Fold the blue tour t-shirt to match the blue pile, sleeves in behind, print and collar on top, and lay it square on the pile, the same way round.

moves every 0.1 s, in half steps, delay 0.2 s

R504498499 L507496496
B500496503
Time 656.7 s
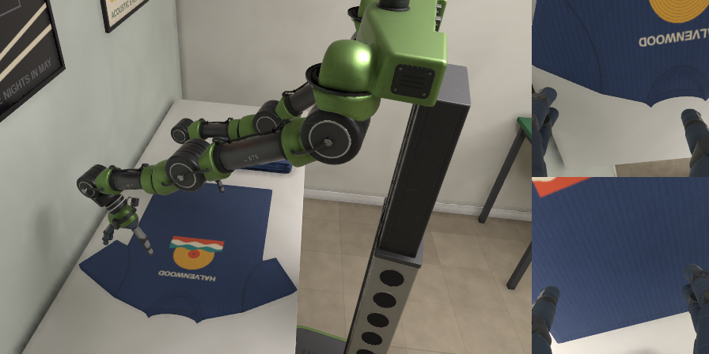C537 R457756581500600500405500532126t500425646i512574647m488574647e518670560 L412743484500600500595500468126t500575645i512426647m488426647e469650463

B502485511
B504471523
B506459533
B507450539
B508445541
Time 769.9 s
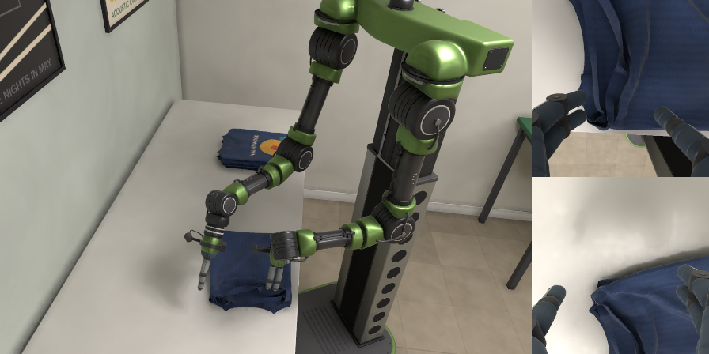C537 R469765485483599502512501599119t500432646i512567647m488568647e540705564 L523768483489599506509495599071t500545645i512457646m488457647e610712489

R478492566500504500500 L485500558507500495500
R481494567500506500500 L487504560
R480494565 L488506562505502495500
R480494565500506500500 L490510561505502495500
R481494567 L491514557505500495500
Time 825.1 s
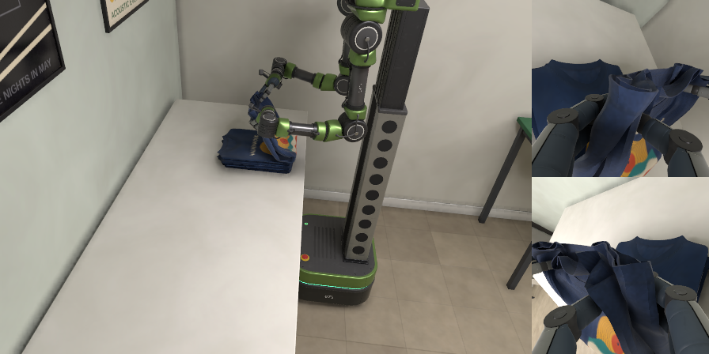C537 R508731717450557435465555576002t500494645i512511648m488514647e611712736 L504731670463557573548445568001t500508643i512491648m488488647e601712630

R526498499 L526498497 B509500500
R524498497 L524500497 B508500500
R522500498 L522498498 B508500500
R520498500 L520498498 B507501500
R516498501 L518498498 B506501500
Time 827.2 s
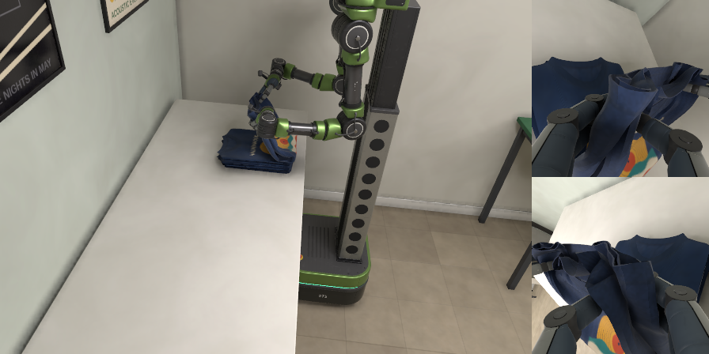C537 R507733717452558434466557575002t500494645i512511648m488514647e608711734 L503733670465559573547444568001t500508643i512491648m488488647e599711632

R469534500499500484500 L469534496499500484500
R469534500497500484500 L469534498499500484500
R472536502497500484500 L471534500501500484500
R472536502497500484500 L469536500501500484500
R472538504497500484500 L469536500501500484500
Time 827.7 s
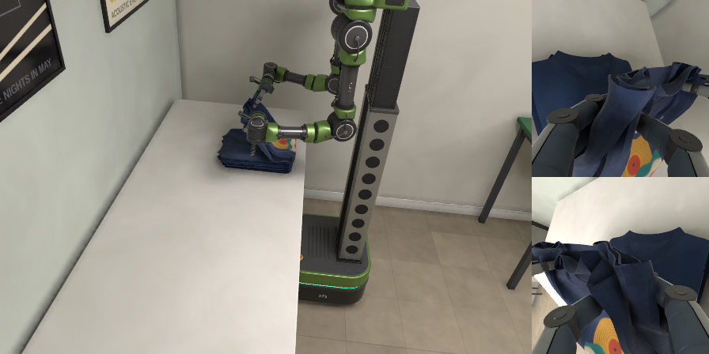C537 R500741716459562433472561574002t500494645i512511648m488514647e600712738 L496741669472562573541439568001t500508643i512491648m488488647e590712630

R472538504497500484500 L472538502501500484500
R472538504496498482500 L472538502501500484500
R472538504496498482500 L474538501501502484500
R474538503496500482500 L474538501500502482500
R474538503497500484500 L474538501500502482500
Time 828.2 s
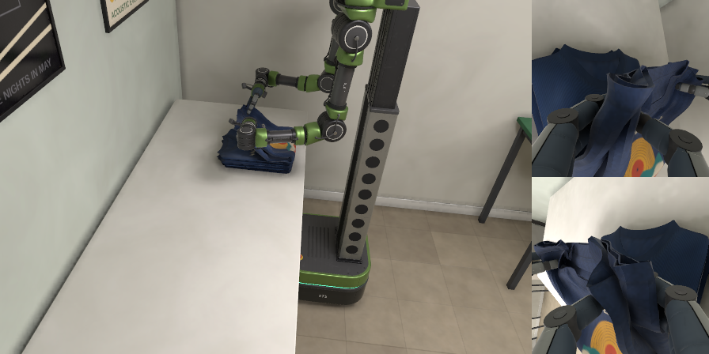C537 R494749717467564431479566572002t500494645i512511648m488514647e590712741 L489749670480564574534434567001t500508643i512491648m488488647e579712629

R474538503497500484500 L474538501498500482500
R474540503497500484500 L474540501499500484500
R474540503496500482500 L476540501499500484500
R476540503496500482500 L476540501500500482500
R476540503496500482500 L476540501500500482500
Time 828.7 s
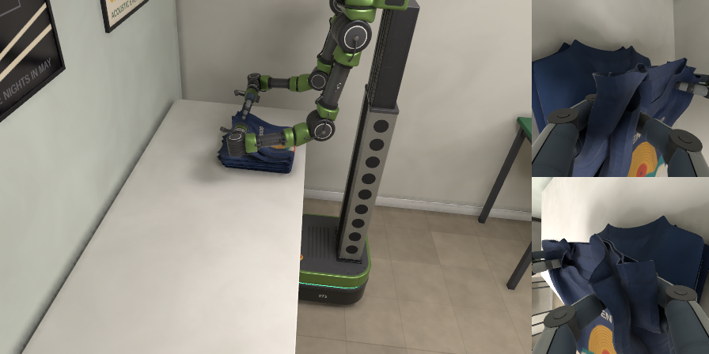C537 R488758717475566429487571570001t500494644i512511648m488514647e579711744 L484758670489566574525430566001t500508643i512491648m488488647e568711627

R476540505496500482500 L476540501500500482500
R478538504499500484500 L478538502499500484500
R480534504499500486500 L480534502499500486500
R486528501500500488500 L484528501500500488500
R490520500498500492500 L490520500500500492500
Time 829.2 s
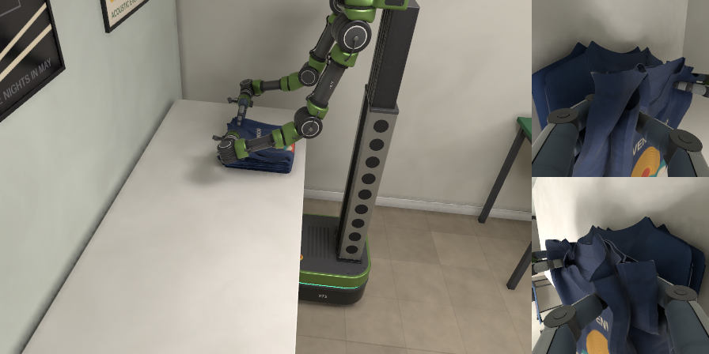C537 R483767718484566427497574567001t500495644i512512648m488514647e567708748 L478767671498566575516426566001t500508643i512491648m488488647e555708626

L496510499499500494500
R498504500500500498500
hold
hold
hold
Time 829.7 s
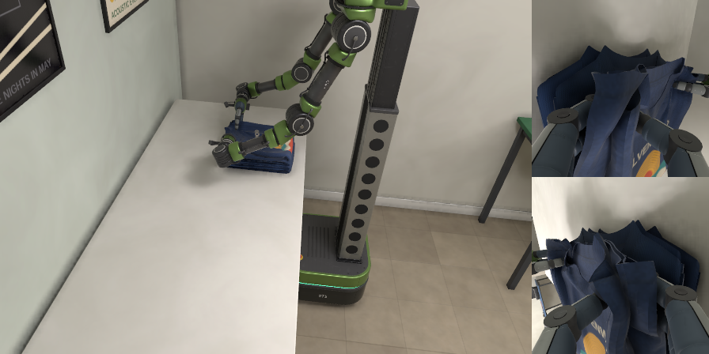C537 R480771718488566426501575567001t500495644i512512648m488514647e560705750 L476771671503567575512426566001t500508643i512491648m488488647e548705625

hold
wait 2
R500500500502502498500t500526483i500473485m500477488 L500500500500498498500t500475485i500526485m500523488
R498502502501502496500t500513492i500485492m500487493 L496502501499498496500t500487493i500513492m500512494
R498502502501500494500t500492500i500503497m500502498 L496500501t500506500i500495497m500496498
R498500502501500494500t500482501i500511498m500509499 L496498501501500496500t500516502i500487498m500489500
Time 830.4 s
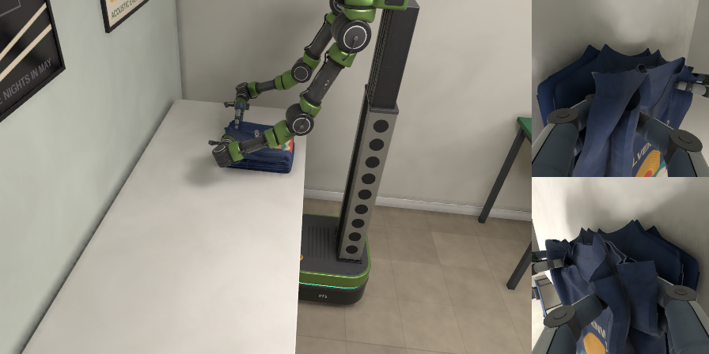C537 R480771718489567426502574567001t500494644i512512648m488514647e559705750 L476771671503567574511426566001t500508643i512491648m488488647e548705625

R500496502t500481502i500512499m500511500 L498496500501500496500t500518503i500486499m500488500
R500494502t500484501m500512501 L500494498t500514502m500488501
R502494502t500495500i500507500m500510501 L501494496t500504501i500495501m500490501
R503494504t500501500i500505500m500508501 L503494493
R504494507 L502494491t500498500i500501500
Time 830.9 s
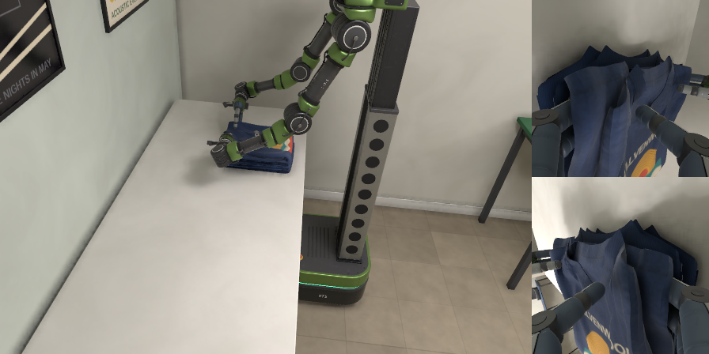C537 R480771719491567427504574567032t500473645i512523646m488522646e558704750 L475771671504567575509425566032t500526646i512477646m488478646e546704625

R504496509i500499500 L502494489i500501500
R503496514m500503501 L502496487
R503498516i500497500 L501498485
R504498520m500502501 L500498480m500499501
R505498524m500500501 L499498476m500500501
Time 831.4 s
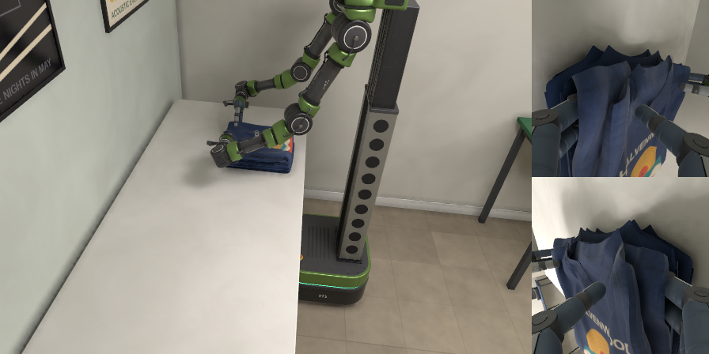C537 R480770720491567427504574567033t500476645i512525646m488526647e559704750 L475770669504567575509425566032t500525646i512476647m488474647e546704625

R504498528m500500501 L498498472m500502500
R502498530m500499500 L498498470m500502500
R502498532 L498500468
R505500534 L498500468m500502500
R505502534500500502500m500499499 L497502466498500502500
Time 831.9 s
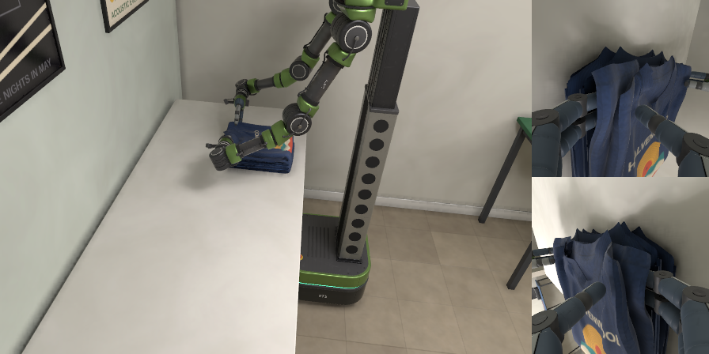C537 R480770726490567427504574567031t500476645i512523646m488525647e558703753 L474770663504566575509425566032t500525646i512476647m488475647e545703623

R505504536501500504500 L497502464499500504500
R505502536501500506500m500499500 L497504464499500506500
R505502536501500506500 L499504465501500506500
R507502533501500506500 L500502467501500506500
R506500531501500506500 L502500467501500506500
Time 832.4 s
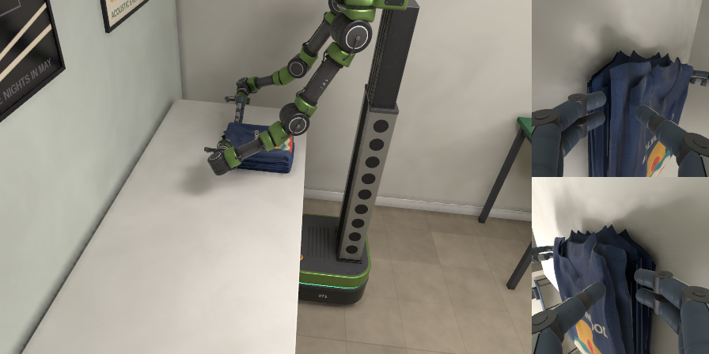C537 R481771733489567427502574567031t500476645i512523646m488524647e556702756 L473771656503567574510426566031t500525646i512477647m488477647e542702620

R506494529502500508500 L500492467500500508500
R506486529502500510500 L502486469500500510500
R507474525503500514500 L503474473498500513500
R509462523505500515500 L505462476497500515500
R511446516507500517500 L509446484495500517500
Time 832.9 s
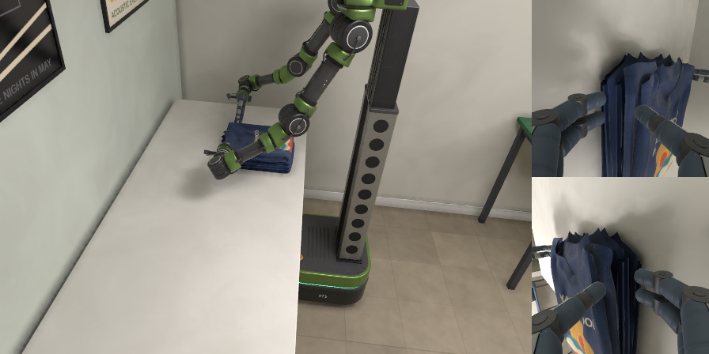C537 R481770740485567427498573568030t500476645i512523646m488523647e556701759 L473770649499566575515426566031t500525646i512477647m488477647e542701617

R512434510507500517500 L512434487496500519500
R515428503509502516500 L513428493496498519500
R512428500509502516500 L512428498493498518500
R511434496509502515500 L511436502493498516500
R509446494507502513500 L509446504495498513500
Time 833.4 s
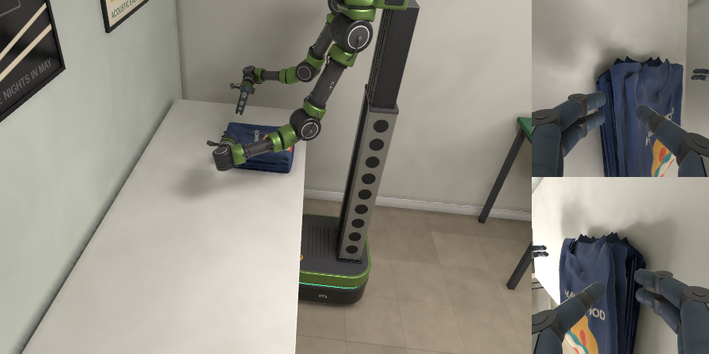C537 R483758743477569432490568572030t500476645i512523646m488523647e566706755 L474758646490568572523431568031t500525646i512477647m488477647e553706619

R507466495 L507466505
hold
R502494500500500502500 L502494500500500502500
L502498500
hold
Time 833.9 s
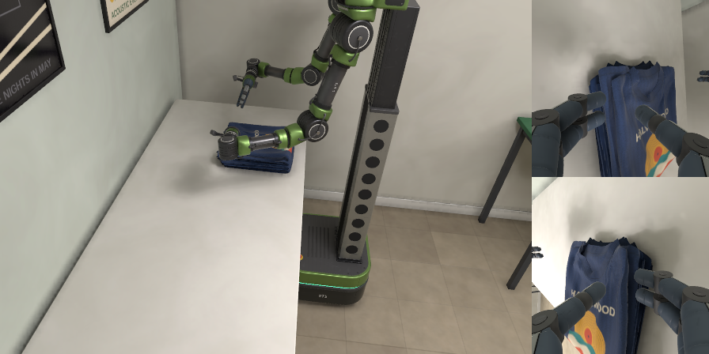C537 R484750742471570435487565575030t500476645i512523646m488523647e573709751 L475750647484570570527435571031t500525646i512477647m488477647e560709621

R502498500
R504494499500500502500t500491500i500509500m500508500 L506494499498500502500t500508500i500492500m500492500
R508488498503500505500t500483500i500517500m500517500 L508488498497498507500t500516500i500484500m500484500
R514480499506502509500t500476500i500524500m500524500 L514480497496498511500t500523500i500477500m500477500
R520472500509504513500t500474500i500526500m500527500 L522472498493496516500t500526500i500474500m500474500
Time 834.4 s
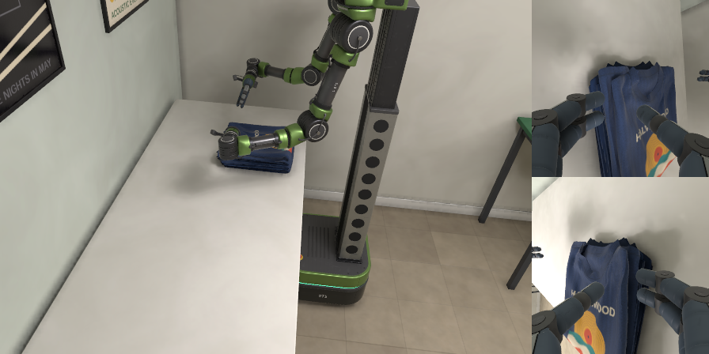C537 R484749742470570435486564575039t500471645i512527646m488527647e573709751 L475749647483570570528436571039t500529646i512473647m488473647e561709621

R529466500511504516500t500473500i500526500m500527499 L528464496491496518500t500527499i500473499m500473499
R533462500512504518500t500473500i500527500m500527499 L534462495491496518500t500527499i500474499m500473499
R535460499512504518500 L536460495491496518500t500517500i500484500m500484500
R536460499512504518500t500491499i500510499 L538460495492496520500t500510499i500489499m500489499
R540458498513506516500 L540458494490496520500t500503500
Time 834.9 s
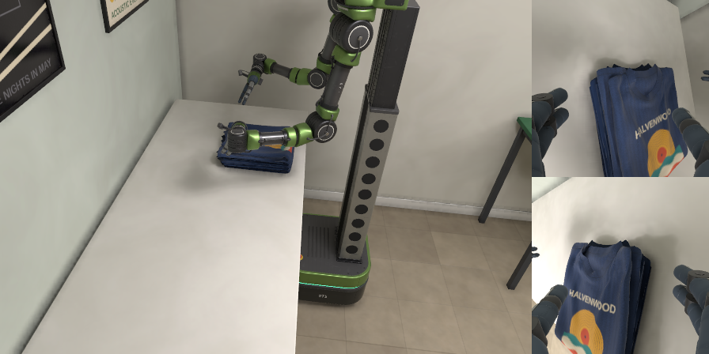C537 R489743742462571441482557580122t500430646i512569647m488569647e581711747 L480743646473571565533443575120t500569646i512433647m488432647e569711624

R544458497513506516500 L545458493492494520500
R548458496511506516500 L549458492491494518500i500499500
R553458498511506516500 L551458492491494518500
R555460497509506516500 L554460493491494516500
R556462497509504516500 L556462493493494516500
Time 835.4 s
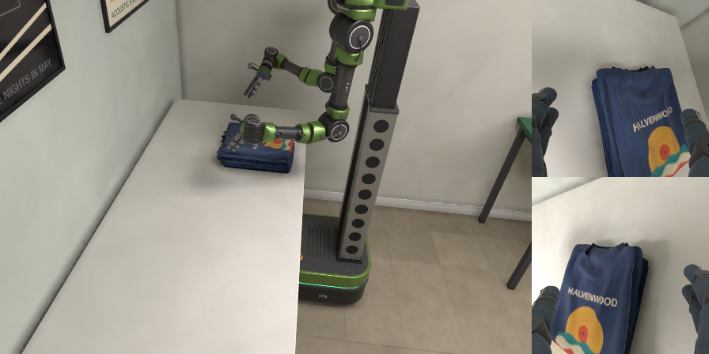C537 R497735742451571450479547586126t500425645i512574646m488574646e593712741 L488735644461571559537454580126t500575646i512426646m488426646e582712628

R555464497509504515500 L556464493495494515500
R553466498509504513500 L552468494495496513500
R546472497506504509500 L546472495496496511500
R536480497504504507500 L536480495
R524486499 L524486495499498504500
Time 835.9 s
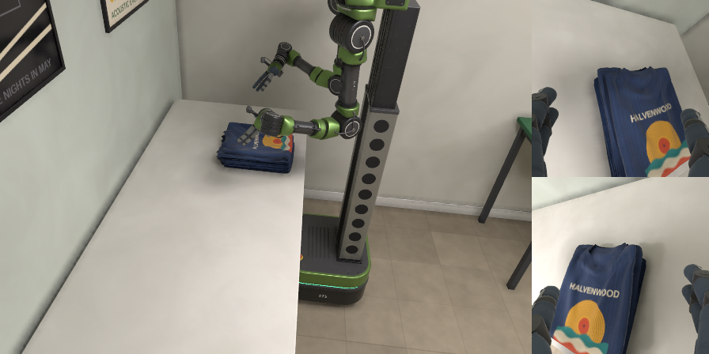C537 R508727742441568457478538590126t500425645i512574646m488574646e604712733 L499727642450569553538462584126t500575646i512426646m488426646e595712634

hold
hold
hold
hold
hold
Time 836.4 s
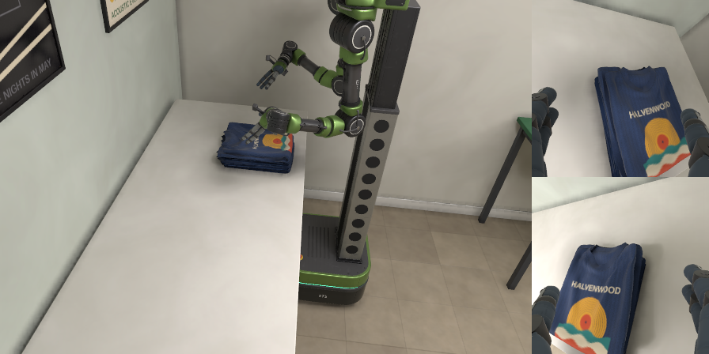C537 R512725742439567458478536591126t500425645i512574646m488574646e608711729 L503725642448568552538464585126t500575646i512426646m488426646e599711637

hold
L504500499
R502500500502500500500
hold
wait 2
R502498500
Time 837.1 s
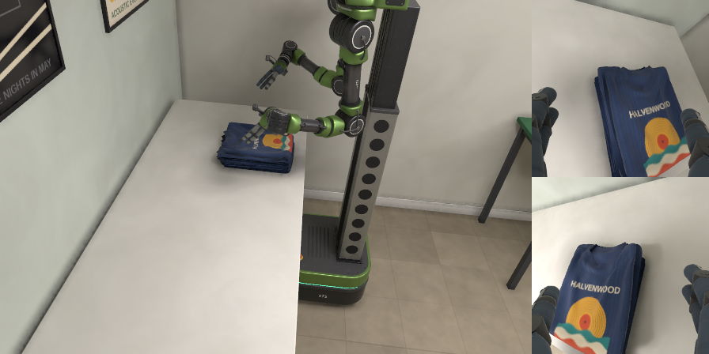C537 R512725742439568459478536591126t500425645i512574646m488574646e608711729 L503725642448568552538464585126t500575646i512426646m488426646e599711637

hold
hold
hold
hold
hold
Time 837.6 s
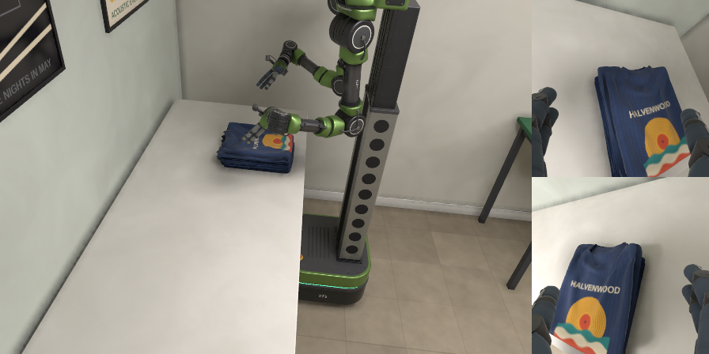C537 R512725742439568459478536591126t500425645i512574646m488574646e608711729 L503725642448568552538464585126t500575646i512426646m488426646e599711637

hold
hold
hold
hold
hold
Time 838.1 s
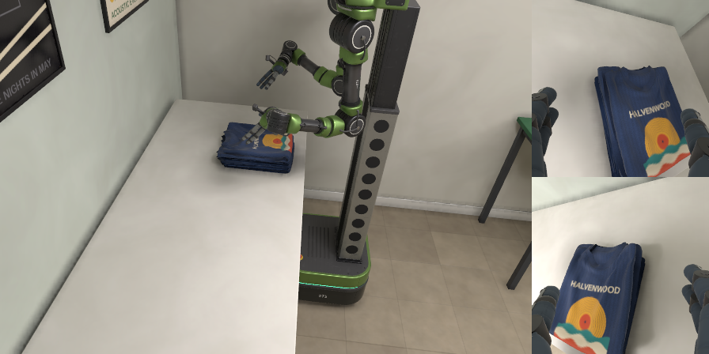C537 R512725742439568459478536591126t500425645i512574646m488574646e608711729 L503725642448568552538464585126t500575646i512426646m488426646e599711637

done
